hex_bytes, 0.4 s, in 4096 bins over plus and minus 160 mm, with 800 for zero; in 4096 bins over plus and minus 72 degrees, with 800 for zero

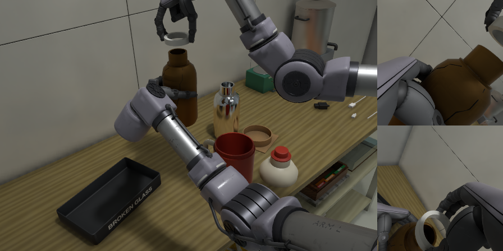R -38 261 797, 0 100 0, -92 0 39, 57, tips 15 11 125, 24 83 126, 5 82 125, -12 42 56, -28 40 51. L -37 405 793, 80 19 57, 58 0 -81, 86, tips 15 4 125, 25 -97 125, 5 -97 126, -15 -97 122, -40 -103 102. Base. Camera 1484, -2 56 83, 100 4 0

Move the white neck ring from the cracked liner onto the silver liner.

5E675A7F98008008008EC8008008008008008008008008008008008008008008006A87D268B86E6AC7F942080080C8028008008008008008008007F4803800800800800800800
